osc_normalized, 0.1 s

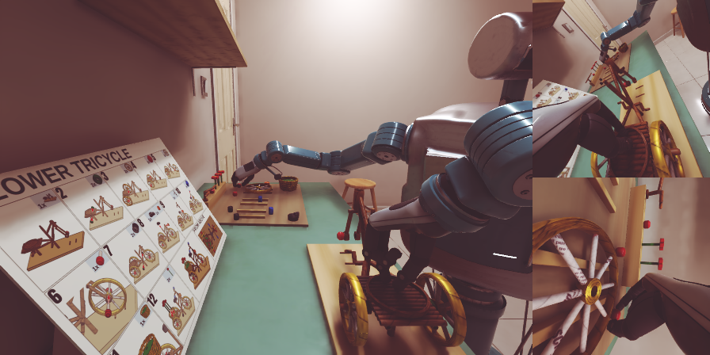R 262 -790 823, -24 -66 -71, 94 -34 0, 10, tips 15 30 125, 16 65 126, 6 44 74. L 579 -76 891, 0 -1 -100, 29 96 -1, 0, tips 15 -37 124, 16 -57 125, 6 -44 74. Base. Camera 923 10 1121, -69 -67 -25, -69 72 -1

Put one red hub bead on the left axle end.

[0.000, 0.000, 0.000, 0.000, 0.000, 0.000, 0.95, 0.000, 0.009, 0.000, 0.000, -0.011, 0.000, 0.000, 0.000, 0.000, 0.000, 0.000, 0.000, 0.000, 0.000, 0.000, 1.00, 0.000, 0.000, 0.000, 0.000, 0.000, 0.000, 0.000, 0.000, 0.000, 0.000, 0.000, 0.000]
